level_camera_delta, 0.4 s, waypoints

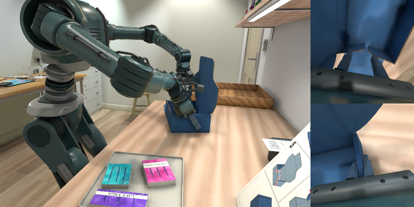R 173 314 780, 54 84 2, 5 0 -100, 9. L 145 266 1003, 7 100 -1, -100 7 0, 49. Base. Camera 345, 1 28 96, 100 -2 0

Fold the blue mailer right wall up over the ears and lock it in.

R500529497500501502499 L499507502501500502502 B500500500
